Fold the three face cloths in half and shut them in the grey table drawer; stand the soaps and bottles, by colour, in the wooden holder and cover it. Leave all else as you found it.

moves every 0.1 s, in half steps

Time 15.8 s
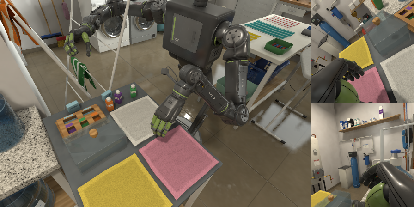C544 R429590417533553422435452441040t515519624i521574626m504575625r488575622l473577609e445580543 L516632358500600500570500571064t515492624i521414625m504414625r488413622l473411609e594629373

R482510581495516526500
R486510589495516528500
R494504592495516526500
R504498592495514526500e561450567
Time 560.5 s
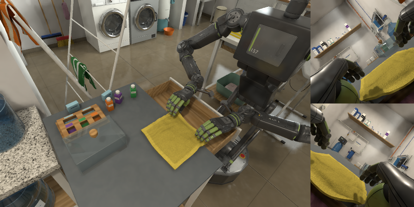C544 R536653393457572446455431444055t515512624i521581625m504582625r488581621l472580609e557625509 L562653363436571470564571531056t515489624i521418625m504418625r487418622l472416609e674625344

R505502503t500504500i500495500m500495500r500495500l500494500 L505502503t500496500i500505500m500505500r500505500l500505500
R504502504t500504500i500495500m500495500r500495500l500494500 L505502503t500496500i500505500m500505500r500505500l500505500
R504502504t500504500i500495500m500495500r500495500l500494500 L505502503t500496500i500505500m500505500r500505500l500505500
R504502504t500504500i500495500m500495500r500495500l500494500 L505502503t500496500i500505500m500505500r500505500l500505500
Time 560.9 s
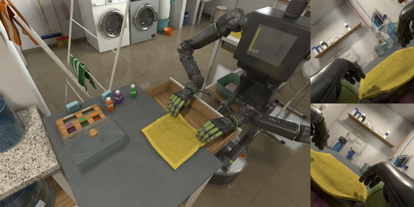C544 R536654394457572446455431444044t515516624i521575625m504576625r488575621l472572609e558625509 L563654363436571470564570531045t515485624i521424625m504424625r487424622l472423609e674625344

Rt500504500i500495500m500495500r500495500l500495500 L505502503t500496500i500505500m500505500r500505500l500505500
R503502504t500504500i500495500m500495500r500495500l500495500 L505502503t500496500i500505500m500505500r500505500l500505500
R504502504t500504500i500495500m500495500r500496500l500495500 L505502503t500496500i500505500m500505500r500505500l500505500
R504502504t500504500i500495500m500495500r500495500l501495500 L505502503t500496500i500505500m500505500r500505500l500505500
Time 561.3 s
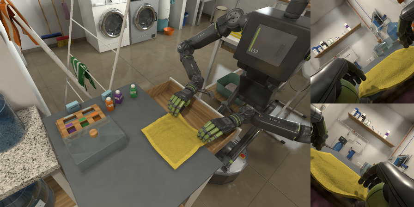C544 R537655394457572446455431444034t515521624i521569625m504570625r488569621l472566609e558625510 L564655363436571470564571531035t515480624i521431625m504430625r488430622l472429609e675626345

R504500504t500504500i500495500m500495500r500496500l501495500 L505502503t500495500i500505500m500505500r500505500l500505500
R504502504t500505500i500495500m500495500r500496500l500495500 L505502503t500495500i500505500m500505500r500505500l500505500
Rt500505500i500495500m500495500r500496500l500496500 L505502503t500495500i500506500m500505500r500505500l500505500
R504502502t500505500i500495500m500495500r500496500l500496500 L505502503t500495500i500506500m500505500r500505500l500505500
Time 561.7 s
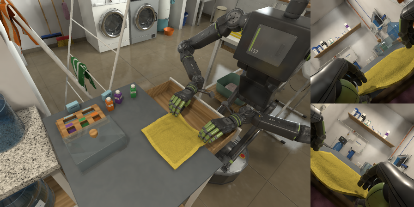C544 R537656395457572446455431444023t515526624i521563625m504564625r488564621l472560609e559625510 L564656364436571470564570531023t515475624i521437626m504436625r488436622l472435609e676626345

R504502504t500505500i500495500m500495500r500496500l500496500 L506502501t500495500i500506500m500505500r500505500l500505500
R504502504t500505500i500495500m500495500r500496500l500496500 L506502501t499495500i500506500m500505500r500505500l500505500
R504502504t500505500i500495500m500495500r500496500l500496500 L505502503t499495500i500506500m500505500r500505500l500505500
R504502504t500505500i500495500m500495500r500495500l500495500 L505502503t500495500i500506500m500505500r500505500l500505500
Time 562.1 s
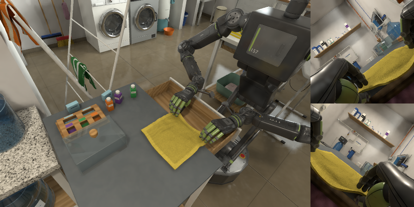C544 R538656396457572446455431444011t515532624i521557626m504558625r488559621l472555609e559626511 L565657364436571470564571531011t515469624i521444626m504442626r488442622l472441609e676626345

R504502504t500505500i500494500m500495500r500495500l500495500 L504502502t500495500i500506500m500505500r500505500l500505500
R505502503t500505500i500494500m500495500r500495500l500495500 L505502503t500495500i500506499m500505500r500506500l501506500
R505502503t500505500i500494499m500495500r500495500 L505502503t500495500i500506499m500505500r500506500l501506500
R503502504t500506500i500494499m500495500r500495500 L505502503t500494500m500506500r500506500l500505500
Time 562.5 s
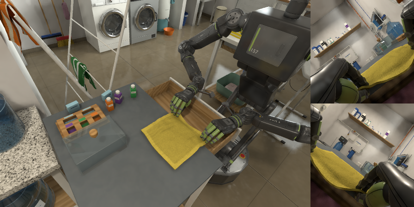C544 R538657396457572446455431444002t515535625i521552626m504553626r488553622l472550609e560626511 L566658364436571470564570531001t515465625i521449626m504448626r487449622l472448609e677627346

R503500504t500507499m500494499r500495500 Lt500493499m500505499
Rt500510497i499493498m500496498r500495500 Lt500495499m500501499
Rt502526490i498486494m501491495 Lt502480493i499511496m500505497
Rt504538481i497479490m502488493 Lt504467485i498518492m501509495
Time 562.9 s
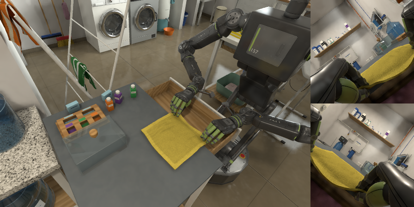C544 R539658397457572446455431444000t515536625i521551626m503551626r488548622l472549609e560626512 L566658365436571470564570531000t515464625i522450625m504450626r487453622l472451609e677627346

Rt505541478i498476488m502487493 Lt505459478i497523489m501512494
hold
hold
hold
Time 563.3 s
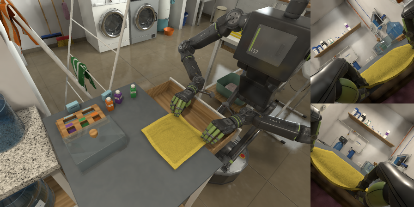C544 R539658397457572446455431444000t517537625i521551626m509552627r488547622l472549609e560626512 L566658365436571470564570531000t515462625i521451625m503453625r487453622l472451609e677627346

hold
R500488500504500497500 L501488498504500496500
R499478497505500494500e478480495 L499478497506500492500
R497466496510500489500 L496466496509500487500
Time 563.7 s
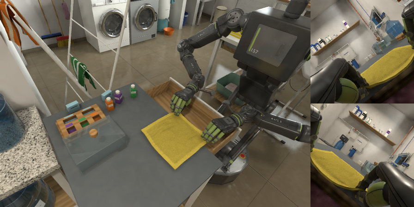C544 R538655396459575448452434442000t517537625i521551626m509552627r488547622l472549609e558624511 L566655364440575472567567533000t515462625i521451625m503453625r487453622l472451609e677626345

R497458496512498486500 L496460496513500484500
R497454496513498484500 L496454496513500482500e480464472
R496452498514498485500 L496452498513500482500e476460472
R498452499515498483500 L498454499513500482500m502509495
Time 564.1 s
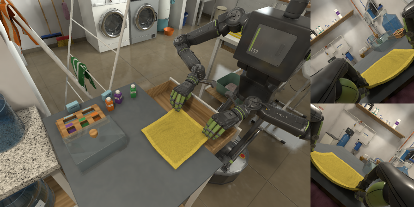C544 R538646396469584456446446435000t517537625i521550626m509552627r488547622l472549609e551616509 L565646364450584480575554539000t515462625i521451625m503453625r487453622l472451609e672618339

R500454500515500483500 L498454499513500482500
R501452503514500485500 L500452500513500482500
R501452503513500484500 L499450502515500483500
R501450503513500482500 L501450503515500483500
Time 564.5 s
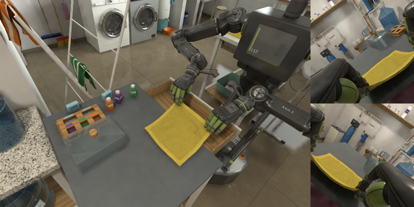C544 R538636396481592465440460430000t517537625i521550626m509552626r488547622l472549609e545608506 L565636364462592490581539543000t515462625i521451625m502453625r487453622l472451609e667611335

R503452504513500482500 L503450504513500482500e472458484
R504452504513500482500 L504452506513500482500e472458484
R505452507515500483500 L505452507515500483500
R507452508515500483500e480460481 L505452507514500485500
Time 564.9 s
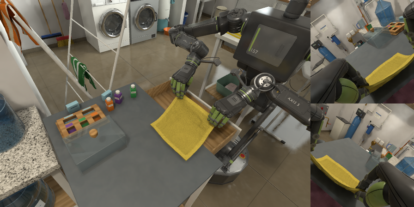C544 R538627398491596474437474427000t517537625i521550626m509552626r488547622l472549609e540600502 L566628365473596498585525546000t515462625i521451625m502453625r487453622l472451609e662603332

R507454508513500484500e483462485 L506454510513500484500
R510456512512500486500 L509456513512500486500
R512458515511498488500 L512456517511500488500
R515456519508498488500 L517456520508500488500
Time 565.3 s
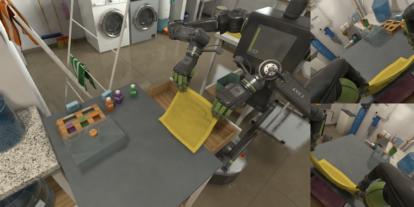C544 R541617401503598483435489425000t517537625i521550626m509551626r488547622l472549609e537593500 L568617368484598507587511548000t515462625i521451625m502453625r487453622l472451609e657597332

R518456522508500488500 L520456523508500488500
R520460526510500489500 L520460526510500489500
R522464527510500489500 L522466527511500488500
R522474527510500489500 L522474527511500488500
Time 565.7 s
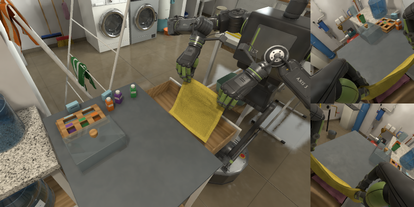C544 R545610406511599489434498425000t517537625i521550626m509551626r488547622l472549609e536588500 L572610373492599513588501548000t515462625i521451625m502453625r487453622l472451609e652592332

R521484529510500489500 L521484529508500488500
R522498531510500489500 L520496531507500490500e487492504
R524506532507502490500 L524506532507500490500e492498503
R524514532506500492500 L525516535507500490500
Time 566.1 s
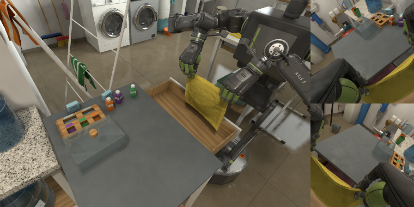C544 R550609414519598495434509425000t517537625i521550626m509551626r488547622l472549609e536586503 L578610381500598520587490548000t515462625i521451625m502453625r487453622l472451609e649590333

R525522535506500492500 L525522535506500492500
R524526532507500490500 L522526531508502493500
R521526529507500490500 L521528529508502493500
R520528523508500493500 L519530525506500492500
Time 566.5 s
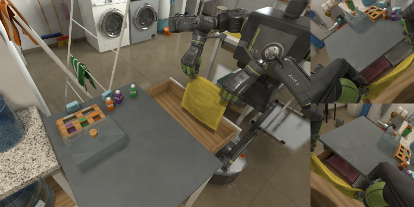C544 R555615421525597500435517426000t517537625i521550626m509551626r488547622l472549609e538588509 L582616388506597525587482546000t515462625i521451625m502453625r487453622l472451609e648594334

R519530521507500495500 L519530521505500491500
R517534520506500492500 L517532520506500492500
R515536519506500492500 L515536519506500492500
R514538516505500494500 L514540516505500494500
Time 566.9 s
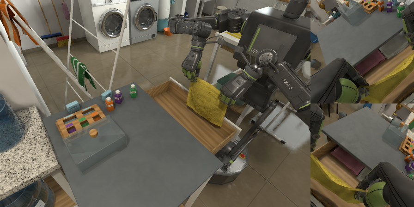C544 R558623425531595505436524427000t517537625i521550626m509551626r488547622l472549609e539590512 L585624393512595529585475546000t515462625i521451625m502453625r487453622l472451609e649599336

R513540513505500494500 L513542513505500494500
R509534509504500496500 L510536507504500496500
R506524505504500497500 L507524504504500497500
R505512503 L505512503
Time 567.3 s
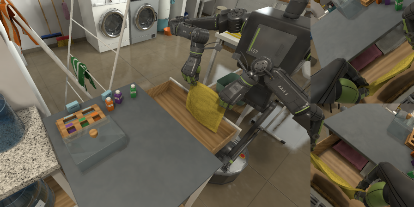C544 R560630427534594508437529428000t517537625i521550626m509551626r488547622l472549609e541593514 L587630394515594532585471545000t515462625i521451625m502453625r487453622l472451609e651604337

hold
hold
hold
hold
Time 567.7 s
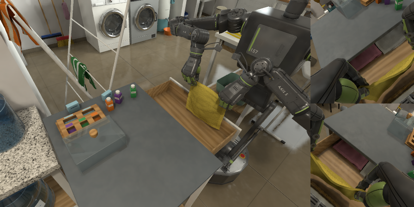C544 R560630427534594508437528428000t517537625i521550626m509551626r488547622l472549609e541593515 L587631394515594532585471545000t515462625i521451625m502453625r487453622l472451609e651604337

hold
hold
hold
hold
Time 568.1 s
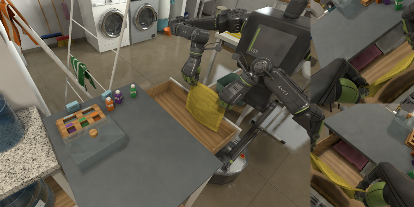C544 R560630427534594508437528428000t517537625i521550626m509551626r488547622l472549609e541593515 L587631394515594532585471545000t515462625i521451625m502453625r487453622l472451609e651604337

hold
hold
hold
hold
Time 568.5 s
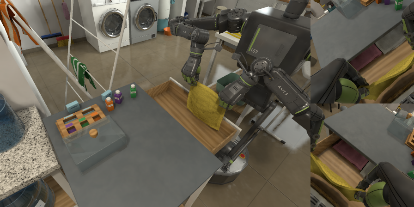C544 R560630427534594508437528428000t517537625i521550626m509551626r488547622l472549609e541593515 L587631394515594532585471545000t515462625i521451625m502453625r487453622l472451609e651604337

hold
hold
hold
hold
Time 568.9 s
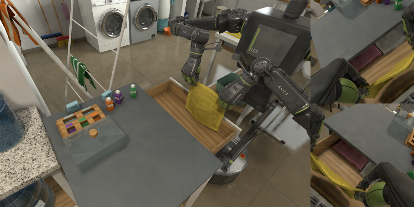C544 R560630427534594508437528428000t517537625i521550626m509551626r488547622l472549609e541593515 L587631394515594532585471545000t515462625i521451625m502453625r487453622l472451609e651604337

hold
hold
hold
hold
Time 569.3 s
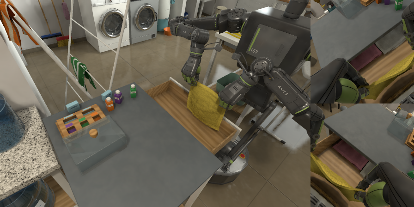C544 R560630427534594508437528428000t517537625i521550626m509551626r488547622l472549609e541593515 L587631394515594532585471545000t515462625i521451625m502453625r487453622l472451609e651604337

hold
hold
hold
hold
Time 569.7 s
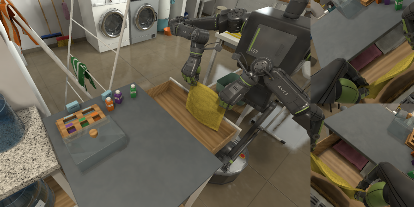C544 R560630427534594508437528428000t517537625i521550626m509551626r488547622l472549609e541593515 L587631394515594532585471545000t515462625i521451625m502453625r487453622l472451609e651604337

hold
hold
hold
hold
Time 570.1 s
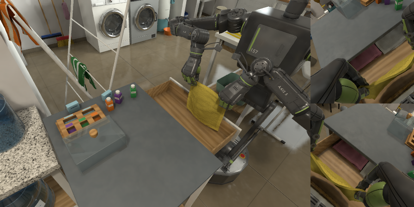C544 R560630427534594508437528428000t517537625i521550626m509551626r488547622l472549609e541593515 L587631394515594532585471545000t515462625i521451625m502453625r487453622l472451609e651604337

hold
hold
hold
hold
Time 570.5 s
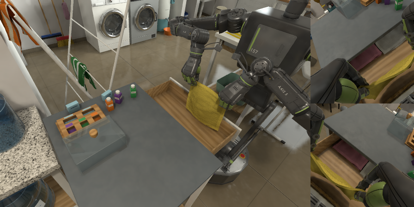C544 R560630427534594508437528428000t517537625i521550626m509551626r488547622l472549609e541593515 L587631394515594532585471545000t515462625i521451625m502453625r487453622l472451609e651604337

hold
hold
hold
hold
